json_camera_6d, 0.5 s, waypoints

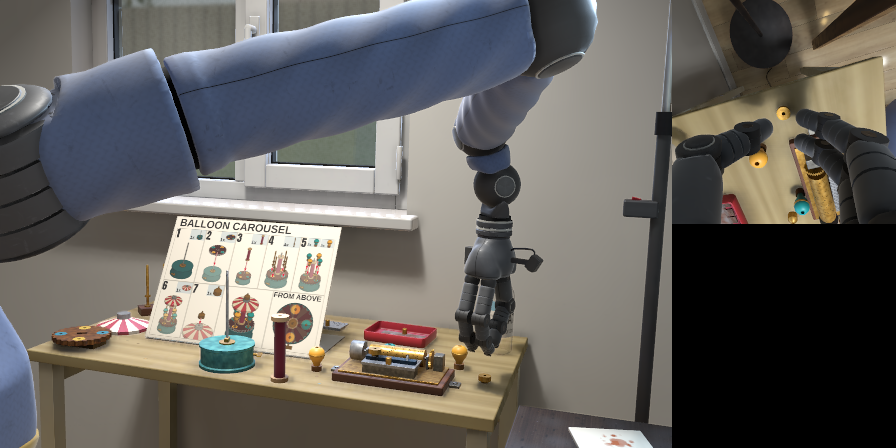R 258 195 1313, -3 99 15, -64 9 -76, 24, tips 0 -24 177, 15 22 178, -15 23 178. Camera 446, 2 -99 -14
{"arm": {"position": [0.258, 0.195, 1.313], "rotation": [0.769, 0.118, -0.629, -0.639, 0.094, -0.763], "gripper": 0.024, "thumb": [0.000, -0.024, 0.177], "index": [0.015, 0.022, 0.178], "middle": [-0.015, 0.023, 0.178]}}

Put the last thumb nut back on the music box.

{"arm": {"position": [0.257, 0.203, 1.314], "rotation": [0.832, 0.106, -0.545, -0.554, 0.108, -0.825], "gripper": 0.024, "thumb": [0.000, -0.023, 0.177], "index": [0.015, 0.022, 0.179], "middle": [-0.015, 0.023, 0.178]}}
